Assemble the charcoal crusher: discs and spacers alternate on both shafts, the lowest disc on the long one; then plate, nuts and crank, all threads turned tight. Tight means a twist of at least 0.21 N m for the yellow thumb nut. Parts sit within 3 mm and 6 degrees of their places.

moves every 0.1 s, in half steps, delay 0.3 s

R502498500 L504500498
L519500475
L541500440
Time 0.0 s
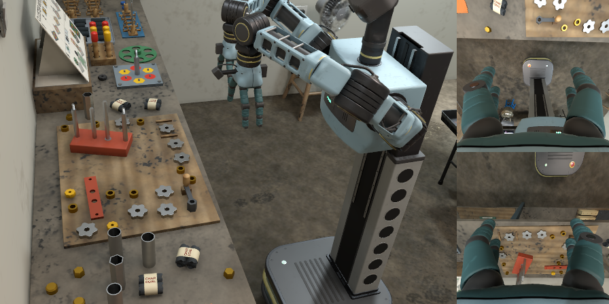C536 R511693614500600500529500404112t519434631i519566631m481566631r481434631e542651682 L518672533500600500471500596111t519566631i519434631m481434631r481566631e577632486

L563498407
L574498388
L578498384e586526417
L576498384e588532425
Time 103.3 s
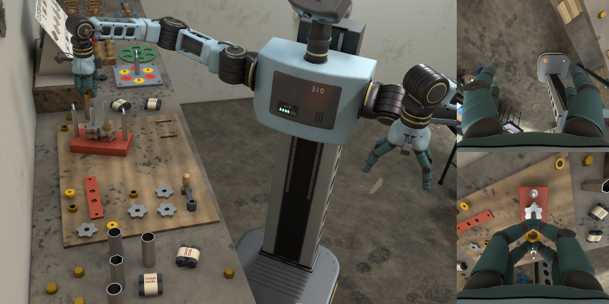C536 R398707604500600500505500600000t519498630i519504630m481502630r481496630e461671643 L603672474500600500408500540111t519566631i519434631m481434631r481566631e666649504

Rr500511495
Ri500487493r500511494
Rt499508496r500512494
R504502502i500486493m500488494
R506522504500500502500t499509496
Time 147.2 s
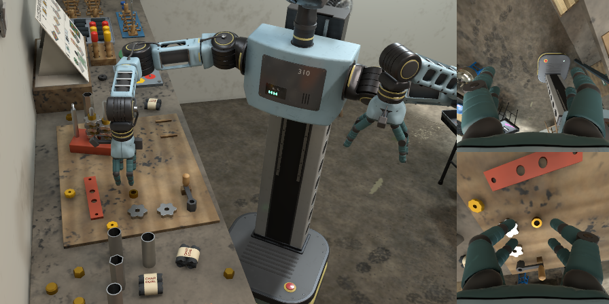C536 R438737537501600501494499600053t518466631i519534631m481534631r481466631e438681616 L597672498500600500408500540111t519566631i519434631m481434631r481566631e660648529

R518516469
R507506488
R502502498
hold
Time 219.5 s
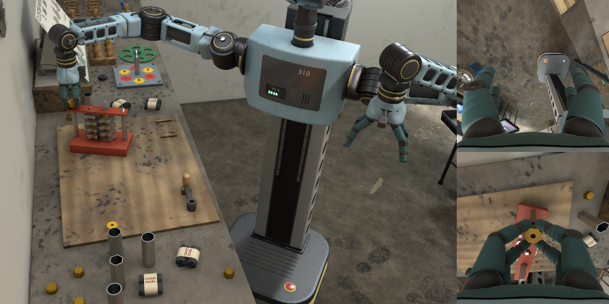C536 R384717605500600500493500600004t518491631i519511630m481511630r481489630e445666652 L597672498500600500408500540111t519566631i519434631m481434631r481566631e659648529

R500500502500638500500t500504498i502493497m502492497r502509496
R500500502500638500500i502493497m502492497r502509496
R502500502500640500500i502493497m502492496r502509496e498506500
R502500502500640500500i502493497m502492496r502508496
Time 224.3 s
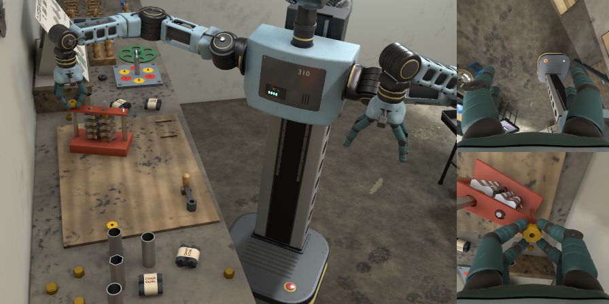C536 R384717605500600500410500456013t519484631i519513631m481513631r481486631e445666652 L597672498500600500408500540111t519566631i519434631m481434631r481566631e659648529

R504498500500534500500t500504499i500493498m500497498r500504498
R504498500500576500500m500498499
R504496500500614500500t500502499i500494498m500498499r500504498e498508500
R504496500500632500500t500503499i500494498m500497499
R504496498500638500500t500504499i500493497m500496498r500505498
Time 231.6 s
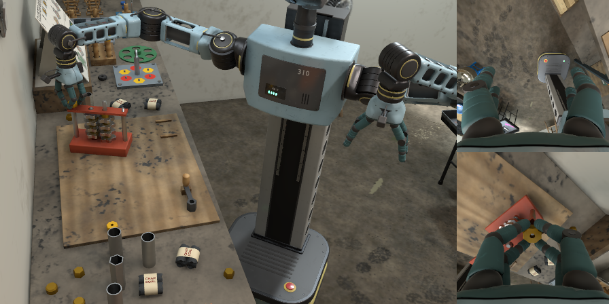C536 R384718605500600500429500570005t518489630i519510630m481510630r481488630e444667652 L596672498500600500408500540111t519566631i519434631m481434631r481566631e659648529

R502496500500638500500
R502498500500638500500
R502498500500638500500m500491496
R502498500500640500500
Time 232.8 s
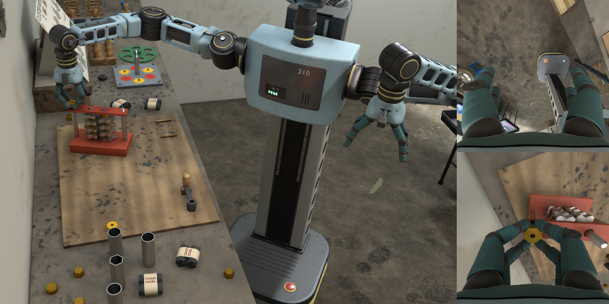C536 R384718605500600500600500492005t519489630i519510630m481510630r481488630e445666652 L597672498500600500408500540111t519566631i519434631m481434631r481566631e659648529

R500498500500638500500
R500498500500638500500
R500496500500638500500i500493498m500493498r500506498
R500496502498640500500t500502499i500497499m500497499r500503499
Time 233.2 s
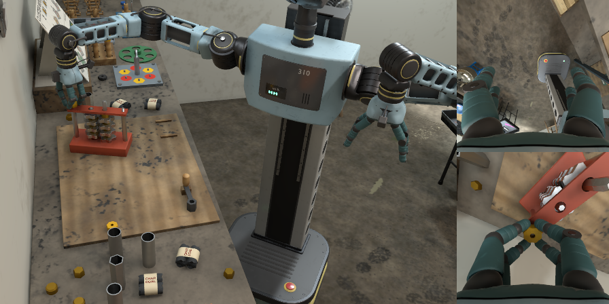C536 R384718605500600500563500422005t519489630i519510630m481510630r481489630e445666652 L597672498500600500408500540111t519566631i519434631m481434631r481566631e659648529

R500498502498636502500t500499500i500501500m500501500r500499500
R502498502498574502500t500498500i500503500m500503500r500498500
R502498502500486500500t500496500i500505500m500505500r500496500
R502498502500408500500r500496500
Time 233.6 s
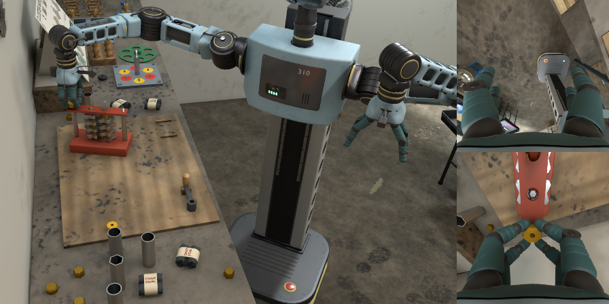C536 R384718605500600500487500401006t519488630i519510630m481511630r481488630e444667652 L597672498500600500408500540111t519566631i519434631m481434631r481566631e659648529

R502498502502370500500t500497500
R502498500500360500500t500499500r500499500e498508498
R502498502500360500500
R502498500500360500500t500499500i500502500m500501500r500499500
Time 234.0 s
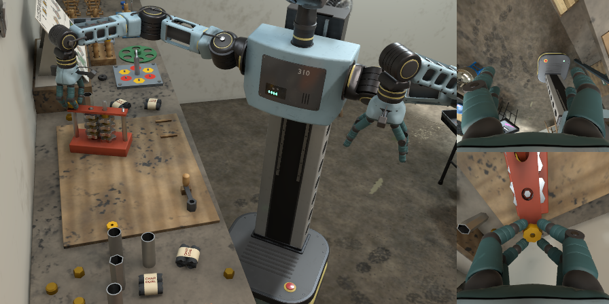C536 R384718605500600500494500400014t519485630i519515631m481515631r481484631e445666652 L597672498500600500408500540111t519566631i519434631m481434631r481566631e659648529

R502498502500358502500i500503500m500502500
R502498502502358502500t500498500r500498500
R502498502500358502500
R502498500502358500500
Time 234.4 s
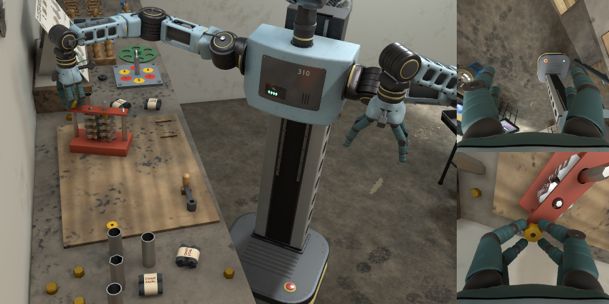C536 R384718605500600500569500428017t519483630i519516631m481516631r481483631e445667652 L597672498500600500408500540111t519566631i519434631m481434631r481566631e659648529

R502498500500360500500m500501500
R502498500500360500500t500500501
R502498502500360500500
R502498502500358502500e498506500
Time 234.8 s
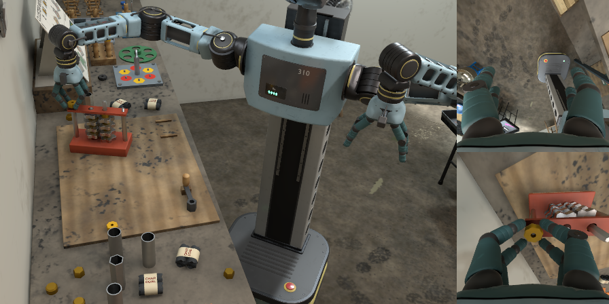C536 R384718605500600500600500502020t519482630i519518631m481518631r481482631e445666652 L597672498500600500408500540111t519566631i519434631m481434631r481566631e659648529

R504498502500358502500
R504498500500358502500
R504498502500358500500
R502498502500360500500
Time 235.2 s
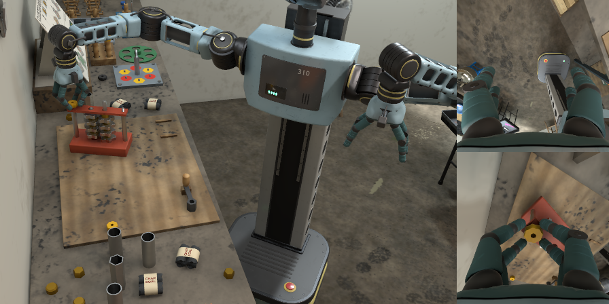C536 R384718605500600500566500575020t519482631i519518631m481518631r481482631e444666652 L597672498500600500408500540111t519566631i519434631m481434631r481566631e659648529

R502498502500360500500
R502498500500360502500
R502498500500358502500
R502498502500358500500
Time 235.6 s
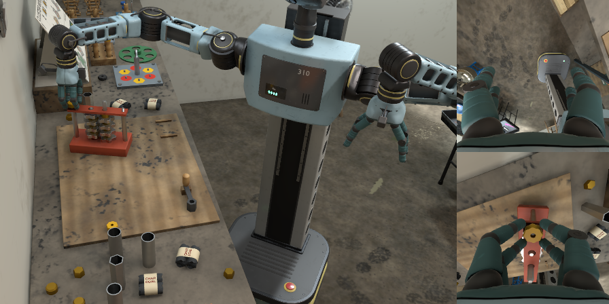C536 R384718605500600500489500599020t519482631i519518631m481518631r481482631e445667652 L597672498500600500408500540111t519566631i519434631m481434631r481566631e659648529

R502498502502358500500
R502498502502358500500
R502498500500360500500t500503500i500499501m500499501r500501501e498508498
R502498502500360500500t500506500i500496501m500496501r500504501
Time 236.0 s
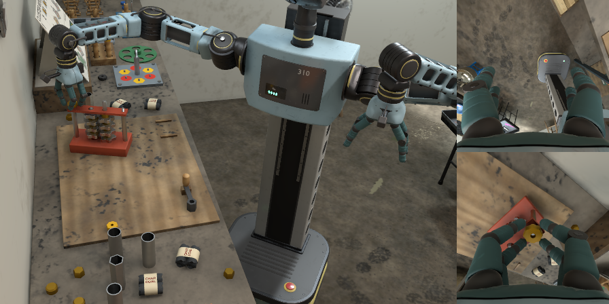C536 R384718605500600500420500559020t519482631i519518631m481518631r481482631e445666652 L597672498500600500408500540111t519566631i519434631m481434631r481566631e659648529

R502498502500360500500i500496500m500496500r500504500
R502498502500392500500t500506500i500495500m500495500r500505500
R502498502500436500500t500501500i500494500m500494500r500506500
hold
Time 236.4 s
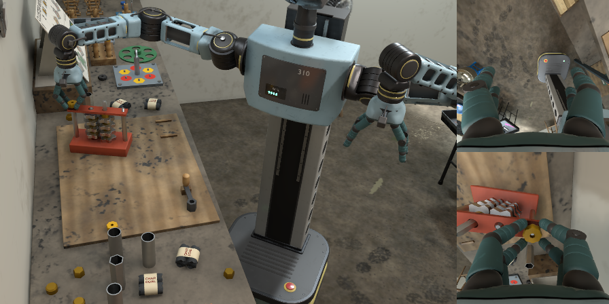C536 R384718605500600500402500481015t519485631i519516631m481517631r481483631e445667652 L597672498500600500408500540111t519566631i519434631m481434631r481566631e659648529

Rt500504498i500496498m500496498r500504498
Rt500506498i500495497m500496497r500506497
R502500500500502500500
R502498500500532500500
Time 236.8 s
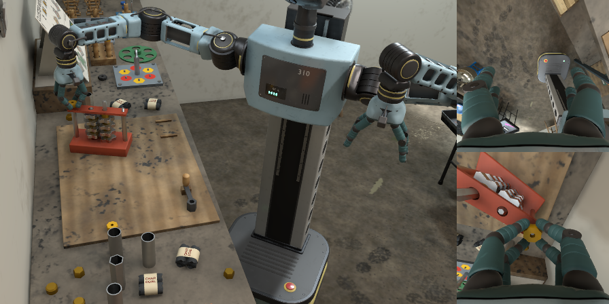C536 R384717605500600500416500446009t519488631i519512632m481512632r481487632e445667652 L597672498500600500408500540111t519566631i519434631m481434631r481566631e659648529

R502498500500574500500i500494497m500496498r500506497
R502498500500610500500i500495498m500497499r500505498
R502498500500626500500m500496499
R502498502500632502500t499505498i500495498m500495499r500506498
R502498502500634502500i500494498m500494498r500507497
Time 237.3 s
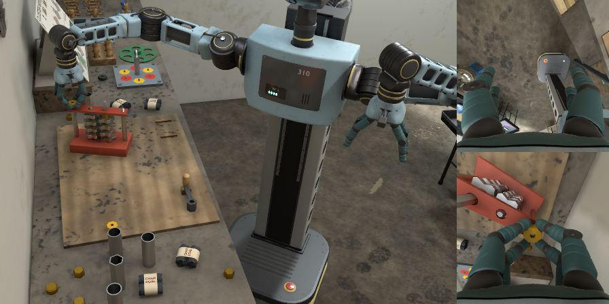C536 R384718605500600500409500460006t519490631i519511630m481511630r481488631e444667652 L597672498500600500408500540111t519566631i519434631m481434631r481566631e659648529

R502498502500634502500i500493497
R502498500498634500500e500506502
R502498500498634500500
R502498500498634500500
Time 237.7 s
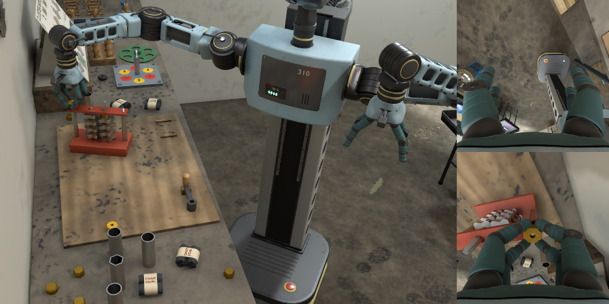C536 R384718605500600500406500533005t519490631i519511630m481511630r481488630e445666652 L597672498500600500408500540111t519566631i519434631m481434631r481566631e659648529

R502498500500632500500
R502498500500632500500
R502498500500634500500
R502498502500634500500
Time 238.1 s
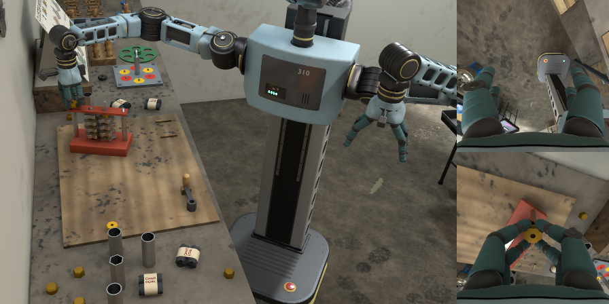C536 R384718605500600500457500590005t519490631i519511630m481511630r481489630e445667652 L597672498500600500408500540111t519566631i519434631m481434631r481566631e659648529

R502496502500634500500
R502498500500634500500
R502498500500634500500
R502498500500634502500e500504500
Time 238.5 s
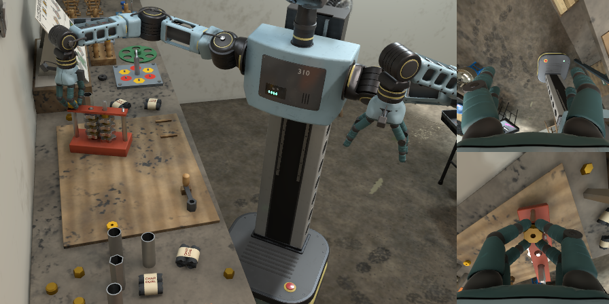C536 R384718605500600500533500595005t519490631i519511630m481511630r481489630e444667652 L597672498500600500408500540111t519566631i519434631m481434631r481566631e659648529

R502498500500632502500
R502498500500632500500
R502498500498634500500
R502498500498634500500
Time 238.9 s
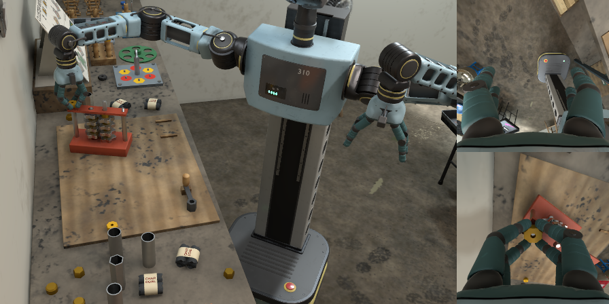C536 R384718605500600500590500544005t519490631i519511630m481511630r481489630e445666652 L597672498500600500408500540111t519566631i519434631m481434631r481566631e659648529

R502496500498634500500
R502498500500634500500
R502498500500634500500
R502498500500634500500e498504498
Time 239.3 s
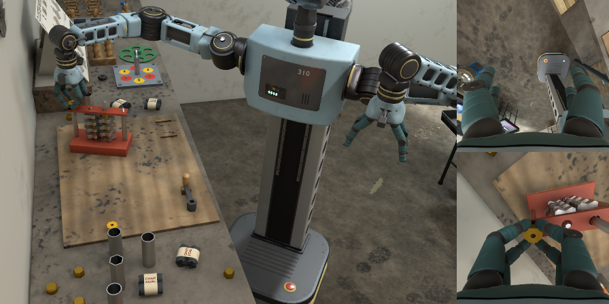C536 R384718605500600500595500468005t519490631i519511630m481511630r481489630e445666652 L597672498500600500408500540111t519566631i519434631m481434631r481566631e659648529

R502498500498632500500
R502498500498632500500t500505498i500494498r500505498
R502498500498632500500t500502499i500497499m500497499r500502499
R502496500500632500500t500499500i500501500m500501500r500499500
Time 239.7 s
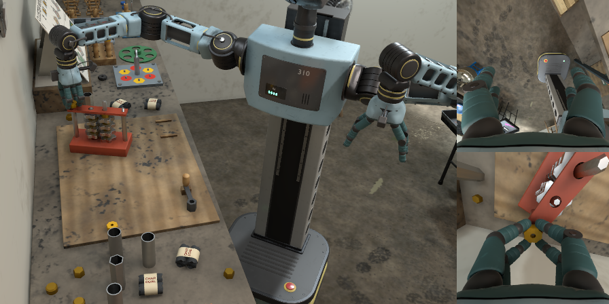C536 R384718605500600500545500410005t519490631i519511630m481511630r481489630e445666652 L597672498500600500408500540111t519566631i519434631m481434631r481566631e659648529

R502498500500572500500t500497500i500503500m500503500r500498500
R502498500500488500500t500496500i500505500m500505500r500496500
R502498502500412500500t500494500i500507500m500507500r500494500e498508500
R502498502500378500500t500493500i500505501m500504501r500493501
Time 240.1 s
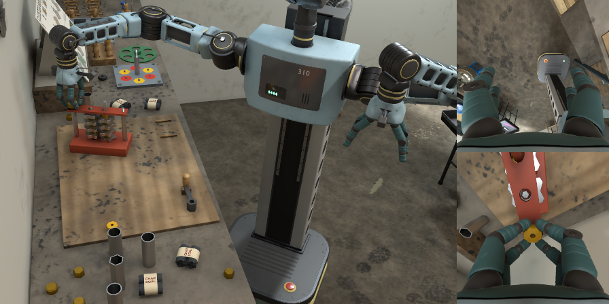C536 R384718605500600500469500405006t519489631i519511630m481511630r481488630e445666652 L597672498500600500408500540111t519566631i519434631m481434631r481566631e659648529

R502498502500368500500t500496500m500503501r500496501
R502498502500368500500r500499501
R502498500500366500500
R502498500500366502500
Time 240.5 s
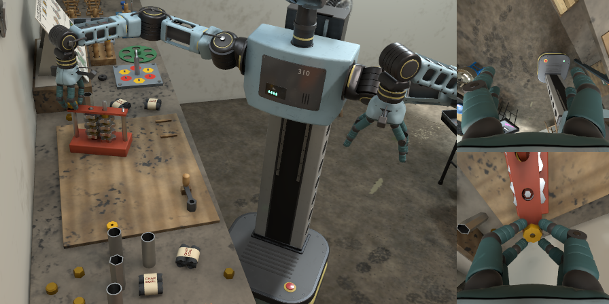C536 R384718605500600500494500400019t519483631i519517630m481517631r481483631e445667652 L597672498500600500408500540111t519566631i519434631m481434631r481566631e659648529

R502498500500366502500
R502498502500368502500
R502498502502368500500
R502498502502366500500
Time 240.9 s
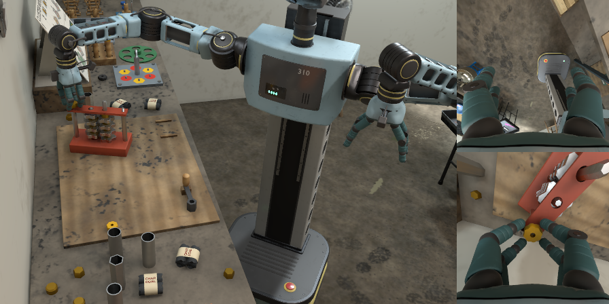C536 R384718605500600500566500425022t519481631i519519631m481518631r481481631e445667652 L597672498500600500408500540111t519566631i519434631m481434631r481566631e659648529

R502498500502366500500
R502498500500366500500e500506500
R502498502500368500500
R502498502500368502500
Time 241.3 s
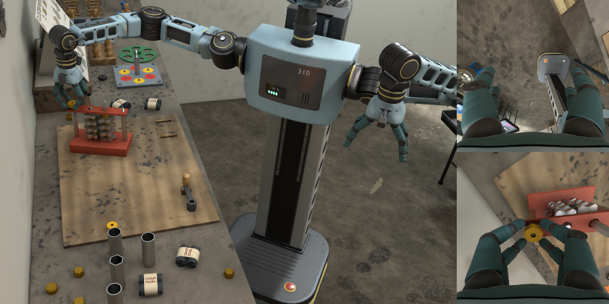C536 R384718605500600500600500493022t519481631i519519631m481518631r481482631e444666652 L597672498500600500408500540111t519566631i519434631m481434631r481566631e659648529

R502498502500366502500
R504498502500366500500
R504498502500366500500
R502498500500368500500
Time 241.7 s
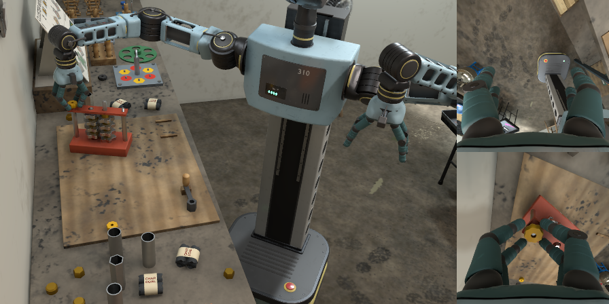C536 R384718605500600500576500565022t519481631i519519631m481518631r481482631e444667652 L597672498500600500408500540111t519566631i519434631m481434631r481566631e659648529

R502498500500366500500
R502498500500366500500
R502498502500366500500e500504500
R502498502500368500500
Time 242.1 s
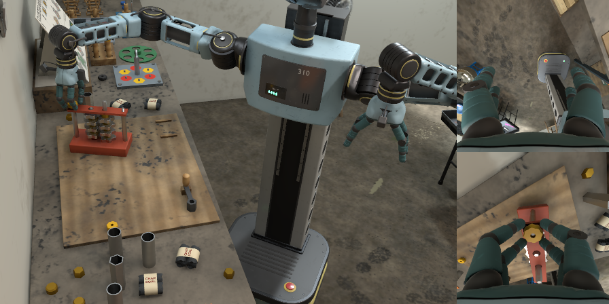C536 R384718605500600500507500600022t519481631i519519631m481518631r481482631e445666652 L597672498500600500408500540111t519566631i519434631m481434631r481566631e659648529

R502498502500368500500
R502498502500368500500
R502498502500366500500
R502498502500366500500t500502500i500497500m500497500r500503500
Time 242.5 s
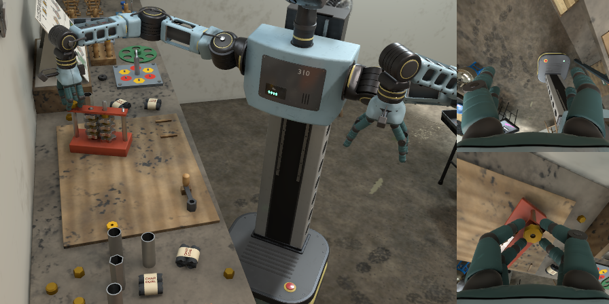C536 R384718605500600500435500576022t519481631i519519631m481518631r481482631e445667652 L597672498500600500408500540111t519566631i519434631m481434631r481566631e659648529

R502498500500366500500t500505500i500495500m500494500r500506500
R502498500500368500500i500495500e500506500
R502498500500398500500t500505500i500495500m500494500r500506500
R502498502500440500500t500505500i500495500m500495500r500505500
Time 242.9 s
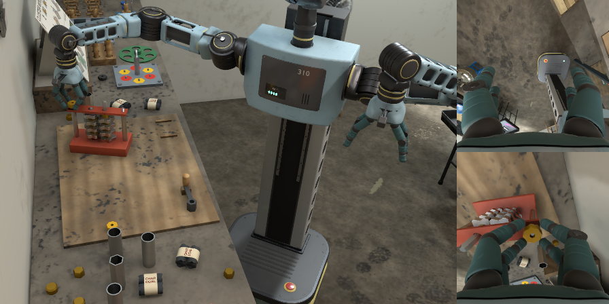C536 R384718605500600500400500508021t519481631i519518631m481518631r481482631e445666652 L597672498500600500408500540111t519566631i519434631m481434631r481566631e659648529

Rt500501500i500499500m500499500r500503499
Rt500502499i500495498m500495498r500508497
Rt500502498i500493497m500494497r500509496
Rt500503498
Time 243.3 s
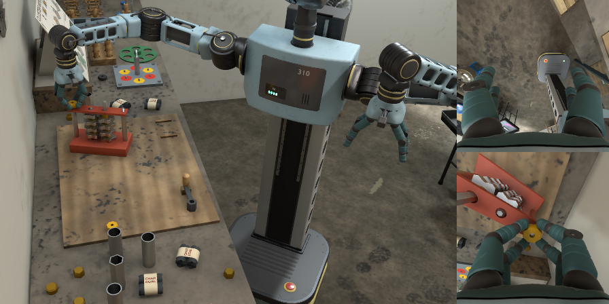C536 R384718605500600500415500448010t519487631i519513631m481512631r481486632e444667652 L597672498500600500408500540111t519566631i519434631m481434631r481566631e659648529

R504498500500530500500t500505498i500490495m500492496r500511495
R504498500500570500500i500489495
R504498500500606502500
R504496500500622502500t499505498i500489496m500492497r500510496
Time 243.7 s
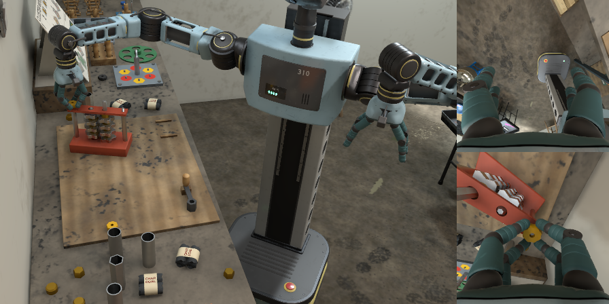C536 R384718605500600500416500446007t519488630i519512631m481509630r481489631e444667652 L596672498500600500408500540111t519566631i519434631m481434631r481566631e659648529

R504496500498626502500t499506498i500487495m500491496r500512495
R504496498498626500500t499507497i500486494m500489495r500513494
R504496498498626500500i500486493
R502496498500628500500e498508498
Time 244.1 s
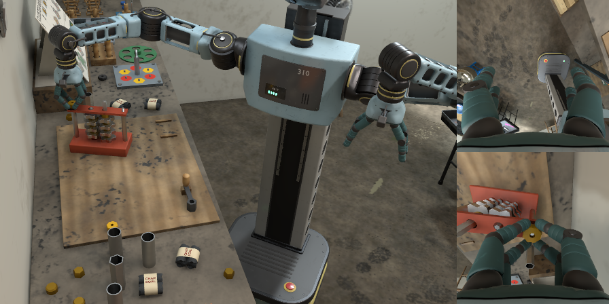C536 R384718605500600500400500502006t519489630i519511630m481508630r481490630e445667652 L596672498500600500408500540111t519566631i519434631m481434631r481566631e659648529

R502496498500628500500
R502496498500628500500
R502496498498626500500
R502496498498626500500t500507497i500485493m500488495r500514494
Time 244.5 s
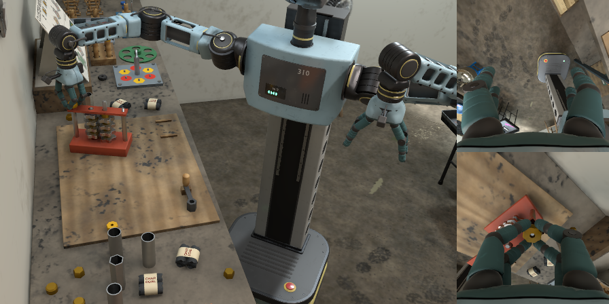C536 R384718605500600500428500569005t519490630i519510630m481508630r481490630e445666652 L596672498500600500408500540111t519566631i519434631m481434631r481566631e659648529

R502496498500626502500
R502496498500628502500
R502496498500628502500
R500496500498628500500
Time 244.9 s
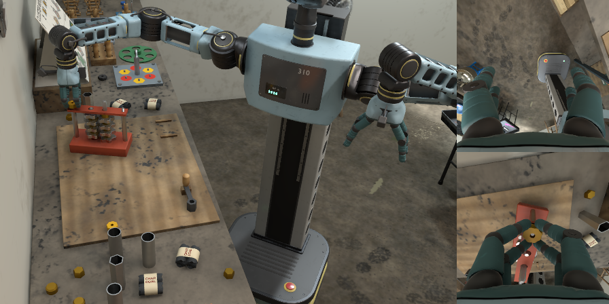C536 R384718605500600500493500600005t519490629i519511630m481508630r481491630e445667652 L597672498500600500408500540111t519566631i519434631m481434631r481566631e659648529

R500496500498626500500
R500496500498626500500r500511495
R500496500500620500500e498506498
R500496500500610500500
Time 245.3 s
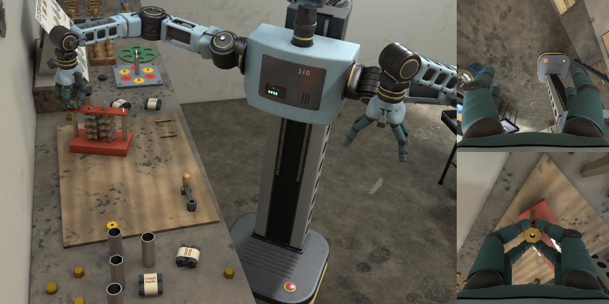C536 R384718605500600500563500578004t519490629i519511630m481508630r481492630e445666652 L597672498500600500408500540111t519566631i519434631m481434631r481566631e659648529

R500496500500602500500
R500496500500596502500
R500496500500596502500
R500496500500596500500
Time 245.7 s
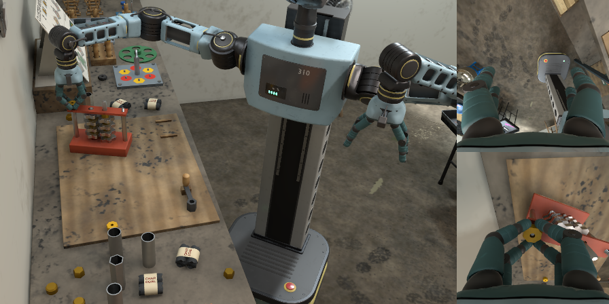C536 R384718605500600500598500520004t519490629i519511630m481508630r481492630e445667652 L597672498500600500408500540111t519566631i519434631m481434631r481566631e659648529

R500496500500596500500
R500496502500596500500
R502496502500596502500
R502496502500596502500t499509497r500509496
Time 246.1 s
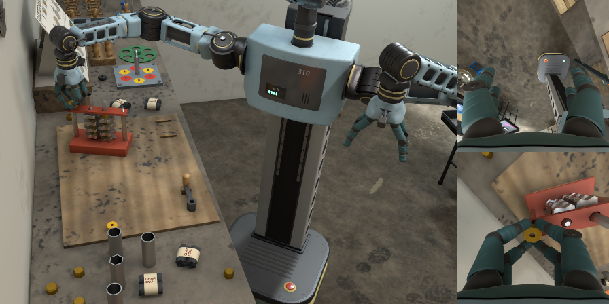C536 R384718604500600500594500465005t519490629i519511630m481507630r481492630e445667652 L597672498500600500408500540111t519566631i519434631m481434631r481566631e659648529

R502496502498596500500
R502496502498596500500r500507497
R502496502498582500500
R504496502500562500500m500487493r500504498
